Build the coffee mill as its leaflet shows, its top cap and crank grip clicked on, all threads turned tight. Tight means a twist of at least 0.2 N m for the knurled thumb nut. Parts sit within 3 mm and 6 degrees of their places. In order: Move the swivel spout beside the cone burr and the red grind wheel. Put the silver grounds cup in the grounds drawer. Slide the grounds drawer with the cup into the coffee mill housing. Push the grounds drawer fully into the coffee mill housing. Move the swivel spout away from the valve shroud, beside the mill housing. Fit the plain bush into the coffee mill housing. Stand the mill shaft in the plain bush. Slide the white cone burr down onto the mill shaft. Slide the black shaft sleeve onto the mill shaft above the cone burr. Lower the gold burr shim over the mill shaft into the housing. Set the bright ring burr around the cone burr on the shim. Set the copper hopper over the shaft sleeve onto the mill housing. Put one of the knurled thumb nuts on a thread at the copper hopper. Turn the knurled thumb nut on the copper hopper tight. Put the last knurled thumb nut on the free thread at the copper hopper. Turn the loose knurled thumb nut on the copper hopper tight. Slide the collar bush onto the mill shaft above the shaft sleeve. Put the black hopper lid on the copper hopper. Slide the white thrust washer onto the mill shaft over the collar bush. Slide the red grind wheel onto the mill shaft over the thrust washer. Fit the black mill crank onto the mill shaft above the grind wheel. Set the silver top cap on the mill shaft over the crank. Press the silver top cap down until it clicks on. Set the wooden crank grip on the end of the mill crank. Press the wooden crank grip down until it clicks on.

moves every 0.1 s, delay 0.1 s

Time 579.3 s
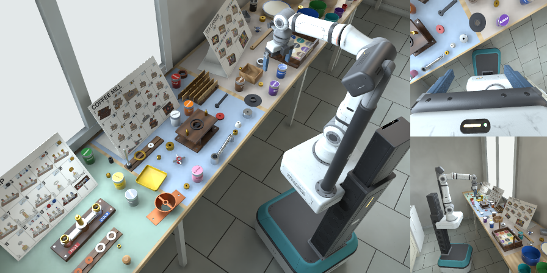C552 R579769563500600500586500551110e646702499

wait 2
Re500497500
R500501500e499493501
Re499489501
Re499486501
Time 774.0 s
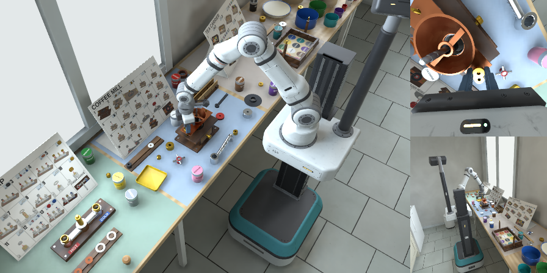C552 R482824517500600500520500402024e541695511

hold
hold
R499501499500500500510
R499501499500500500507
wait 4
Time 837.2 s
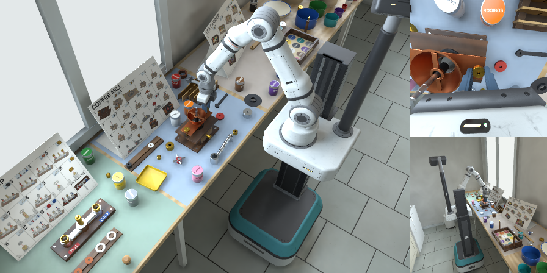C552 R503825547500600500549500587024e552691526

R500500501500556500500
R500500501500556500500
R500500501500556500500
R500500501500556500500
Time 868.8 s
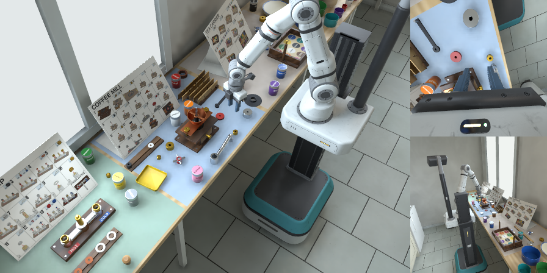C552 R537817546500600500563500422038e588682540

B442500499
B443500499
B445500499
B448500499
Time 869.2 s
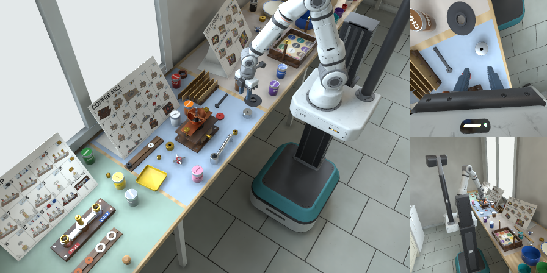C552 R553817567500600500563500422038e605682564

B453500499
B457500499
B462500499
B468500499
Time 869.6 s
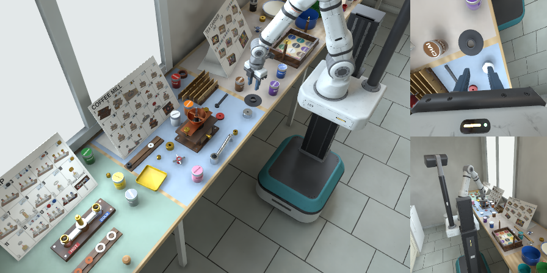C552 R563817582500600500563500422038e616682579

B474500499
B481501498
B488501498
hold
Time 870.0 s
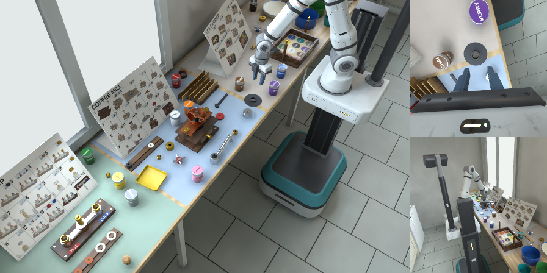C552 R568817589500600500563500422038e621682586

hold
hold
R496501493500499500500 B500500500
R492503484500498500500
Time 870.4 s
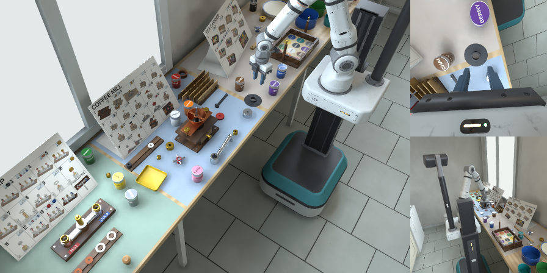C552 R568817588500600500563500422038e621682586

R484507469500496500500
R478509458500494500500
R474510452500493500500
R473511451500493500500
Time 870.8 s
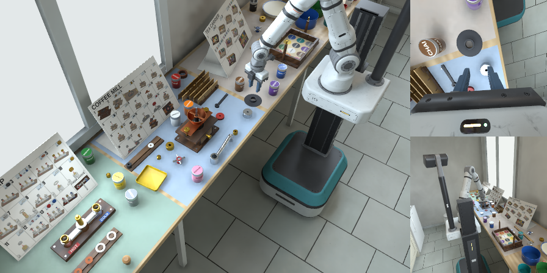C552 R561819575500600501568500426038e616685581

R473511450499493500500
R473511450499493500500
R473510450499493500500
R474511450500493500500
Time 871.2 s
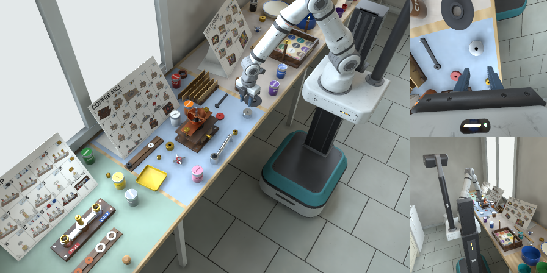C552 R550824555500600501575500433038e606691571

R474513452500493501500
R477516456499494501500
R484517469499496500500
R491517484
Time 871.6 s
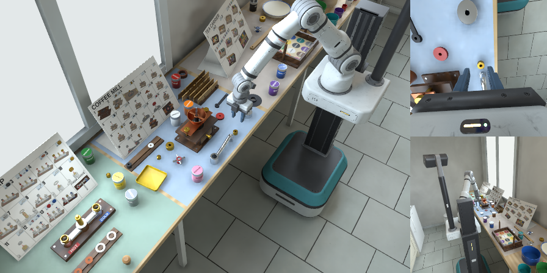C552 R540831534500600501581500441038e596702558

R497510495
R499503499
hold
hold
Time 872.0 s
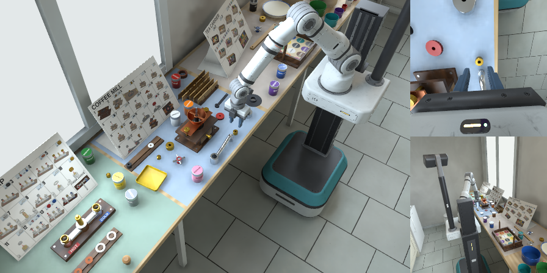C552 R539833533500600500581500441038e594704556

R500506500500499501500
R501513500
R502523500
R501529500
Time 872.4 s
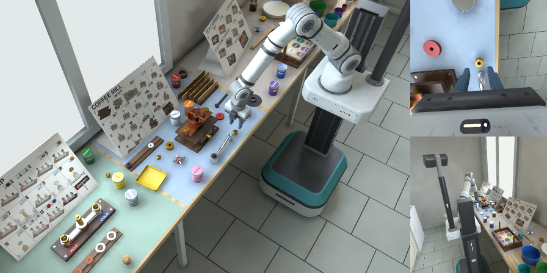C552 R539837533499600500581501442038e593705556

R500529500
R500523499
R500515500
R500510500
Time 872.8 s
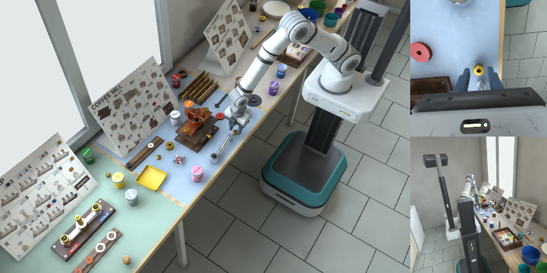C552 R539848533500600500581501442038e587713553

R500505500
R500502500
hold
R500500501499500500495
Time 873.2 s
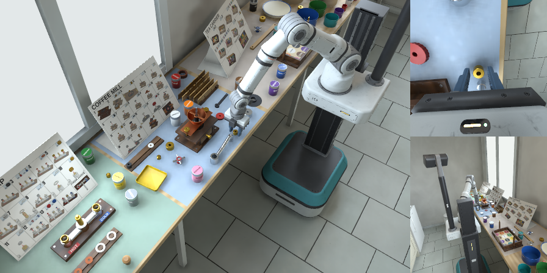C552 R539850533499600500581501442038e586714553

hold
hold
R500499500500500500495
hold
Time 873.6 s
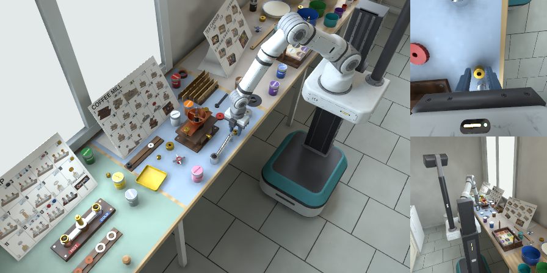C552 R539850533499600499581500442028e586714553

R500500500500500500495
hold
R500500500500500500495
hold
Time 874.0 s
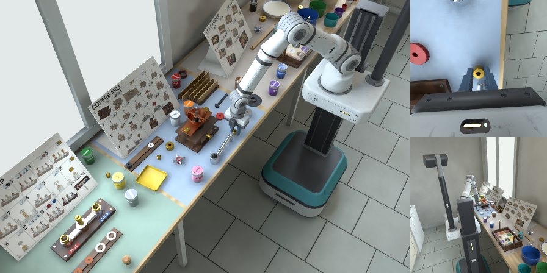C552 R539850533499600499581500442022e586714553

hold
hold
R500500500500500500495
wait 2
R501492500
R500481500
R499465500
R496453501
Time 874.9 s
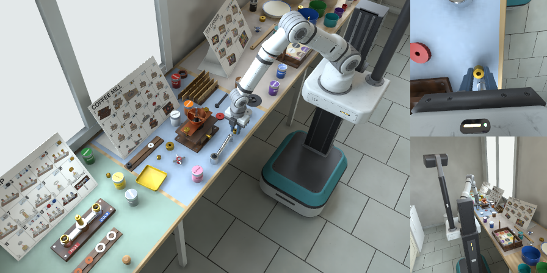C552 R539845533499600499581500442022e590709555

R488447501
R480448501
R470453502
R463458503
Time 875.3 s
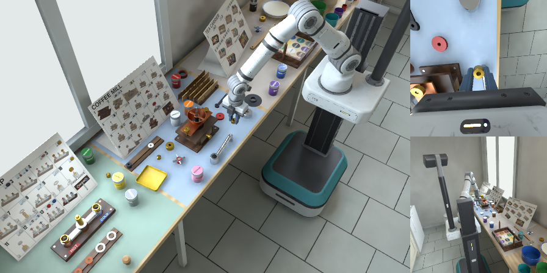C552 R535826533499600499581500442022e595702558

R457463503
R455465503
R454467503
R454467503501499501500
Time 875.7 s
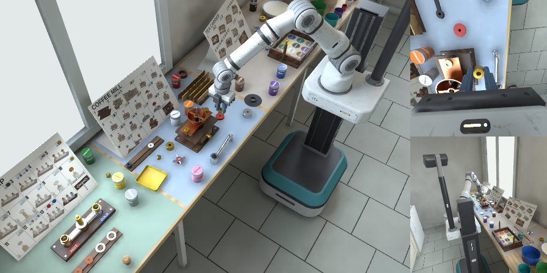C552 R518810534500600500581500442022e593704561

R455469503
R457473502
R467486502
R479500501
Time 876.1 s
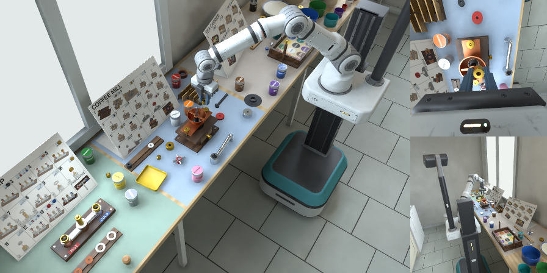C552 R500797535499600501582501442022e585713561

R491504500
hold
hold
hold
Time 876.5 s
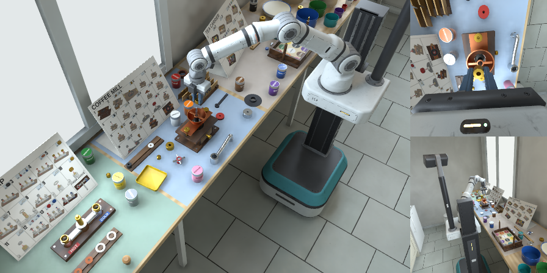C552 R494797535499600501582501442022e581718561

R499501495
R497502490499500499500
R497505490
R498508494
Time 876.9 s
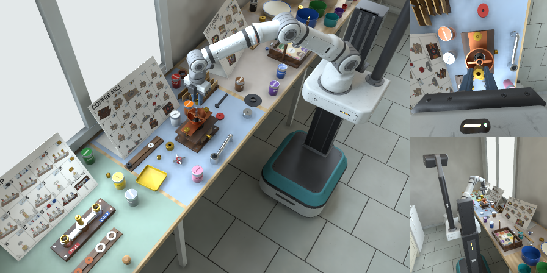C552 R493798533500600500582500442022e579720559

R500509498
R500509500
R500511501
R500514501
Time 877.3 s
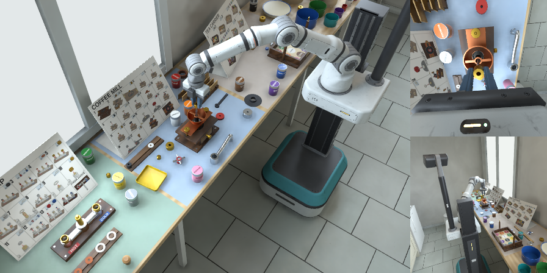C552 R493801532500600500582500442022e579721559

R500520500
R500524500
R500522500
R500517500
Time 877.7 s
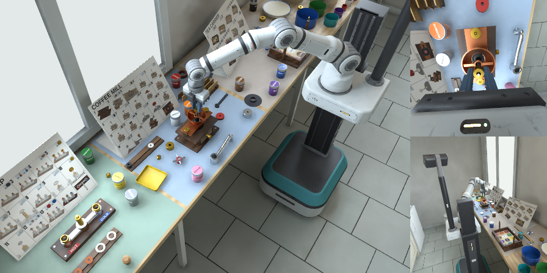C552 R493809532500600500582500442022e577724559

R500512500
R500509500500500500513
R500505500
hold
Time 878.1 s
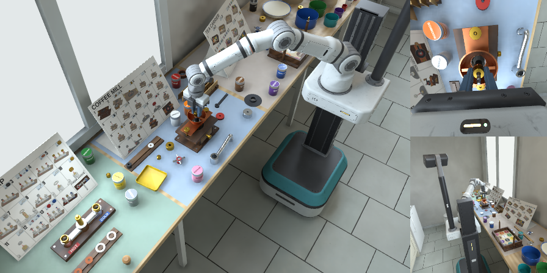C552 R493815532500600500582500442022e576726558

hold
hold
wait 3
R500491500
R500480500
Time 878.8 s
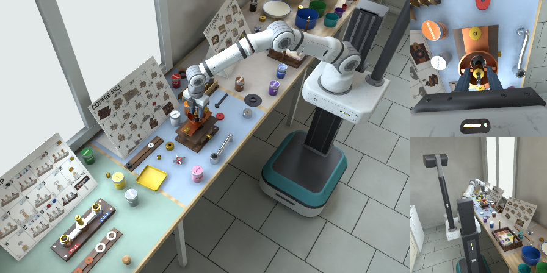C552 R493816532500600500582500442035e576726558

R502464501500500501500
R506456505500500501517
R520468516
R534490528
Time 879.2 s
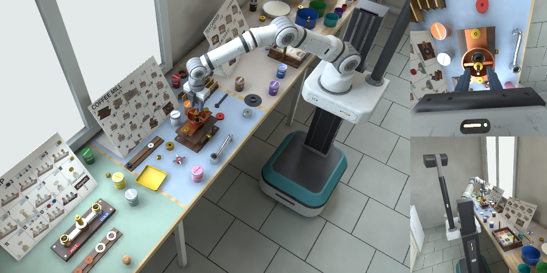C552 R494803532499600500582501442035e579720559

R543508534
R544515535
R544518534
R543519534
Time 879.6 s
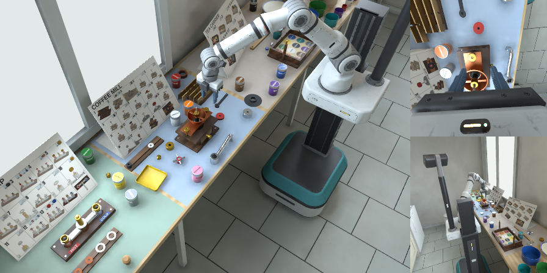C552 R511804547499600499582501442052e593702568

R543519535
R543519535
R543519534
R543519534
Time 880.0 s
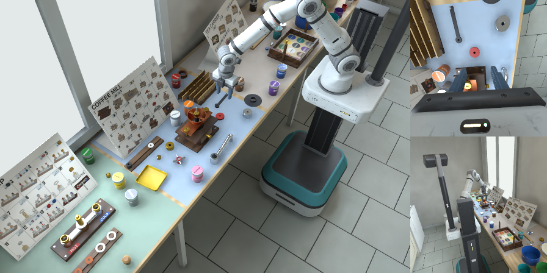C552 R529812561499600499582501442052e601694575

R543518534
R543518535501501499500
R544519535
R543519534
